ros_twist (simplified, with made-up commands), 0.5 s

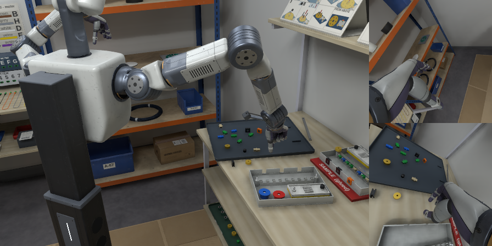R 396 -583 102, -1 -1 -100, 100 6 -1, 14, tips 15 26 124, 15 67 125, 6 43 74, -10 40 66, -21 39 59. L 551 297 464, 0 0 -100, -100 0 0, 96, tips 15 12 123, 21 -106 124, 4 -106 125, -13 -107 122, -28 -104 102. Base. Camera -817 -796 814, 81 40 -44, 41 -91 -6

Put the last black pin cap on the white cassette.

right_twist: {linear: {x: 0.120, y: 0.182, z: -0.013}, angular: {x: 0.01, y: 0.00, z: -0.03}}
right_gripper: {position: 0.014}
right_thumb: {thumb_x: 0.000, thumb_y: 0.000, thumb_z: 0.000}
right_index: {index_x: 0.000, index_y: 0.000, index_z: 0.000}
right_middle: {middle_x: 0.000, middle_y: 0.000, middle_z: 0.000}
right_ring: {ring_x: 0.000, ring_y: 0.000, ring_z: 0.000}
right_little: {little_x: 0.000, little_y: 0.000, little_z: 0.000}
left_twist: {linear: {x: 0.000, y: 0.000, z: 0.000}, angular: {x: 0.00, y: 0.00, z: 0.00}}
left_gripper: {position: 0.096}
left_thumb: {thumb_x: 0.000, thumb_y: 0.000, thumb_z: 0.000}
left_index: {index_x: 0.000, index_y: 0.000, index_z: 0.000}
left_middle: {middle_x: 0.000, middle_y: 0.000, middle_z: 0.000}
left_ring: {ring_x: 0.000, ring_y: 0.000, ring_z: 0.000}
left_little: {little_x: 0.000, little_y: 0.000, little_z: 0.000}
cmd_vel: {linear: {x: 0.000, y: 0.000}, angular: {z: 0.000}}
